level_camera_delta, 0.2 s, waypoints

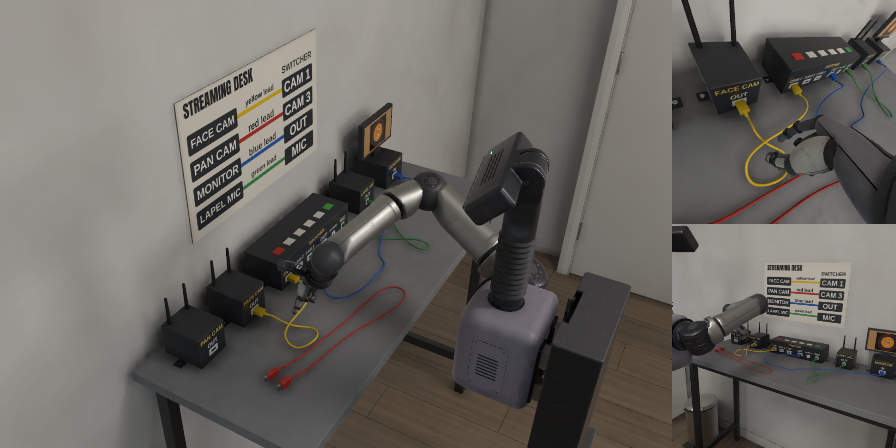R -83 1073 1239, -36 90 -25, 8 30 95, 4, tips 18 34 105, 18 68 106, 4 34 54, -8 32 49. Base. Camera 1164, 0 56 83, 100 0 0

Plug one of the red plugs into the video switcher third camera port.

R500500470520473501501t500499500i500500500m500500500r500500500 B500501500
